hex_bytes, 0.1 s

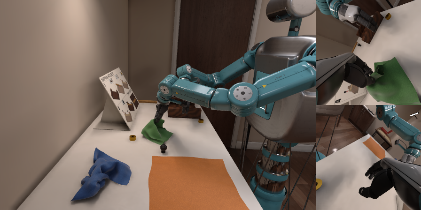R 165 345 1030, 0 100 0, -8 0 -100, 38, tips 15 20 124, 21 73 125, 4 73 125. L 15 354 893, -31 95 1, -8 -2 -100, 0, tips 15 -36 125, 22 -50 125, 5 -49 126. Base. Camera 436, 1 30 95, 100 -4 0

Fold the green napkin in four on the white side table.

8028158098008008009A38008008008008008008008008007DB8008797F87D1804FFF800800800800800800800800800800800800
